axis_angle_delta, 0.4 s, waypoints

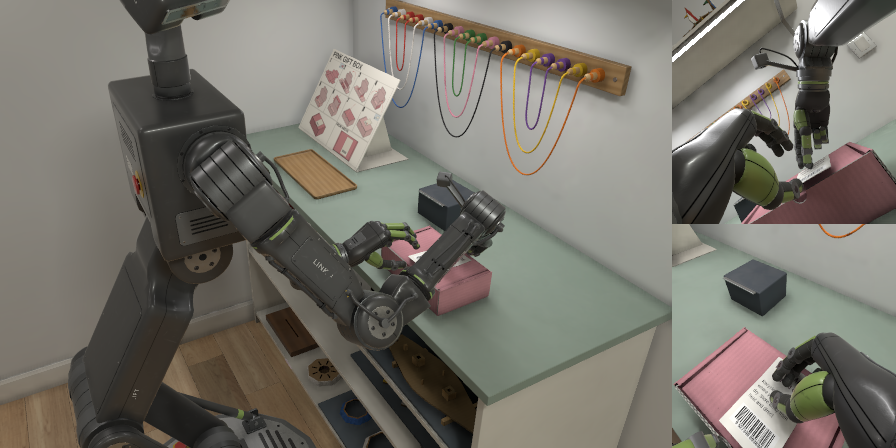R 516 -152 905, -29 46 -84, 93 35 -13, 11, tips 15 35 124, 23 59 125, 6 61 125, -10 40 66, -21 39 60. L 415 -147 927, 86 -11 -49, -49 5 -87, 35, tips 15 -19 125, 24 -69 125, 7 -70 125, -10 -40 66, -22 -39 59. Base. Camera -187 -1003 1614, 39 77 -51, 88 -47 -2

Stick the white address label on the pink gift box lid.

right position: -0.9 0.1 2.6; rotation: -0.79 -0.09 -0.61 1.6; gripper: 2.3; thumb: 0.0 -0.3 0.0; index: 0.0 0.3 0.0; middle: 0.0 1.4 0.3; ring: 0.0 0.0 0.0; little: 0.0 0.0 0.0
left position: -1.9 3.7 2.2; rotation: 0.02 0.03 -1.00 8.1; gripper: 3.2; thumb: 0.0 -0.4 0.0; index: 0.0 0.0 0.0; middle: 0.0 0.0 0.0; ring: 0.0 0.0 0.0; little: 0.0 0.0 0.0
base: 0.0 0.0 0.0
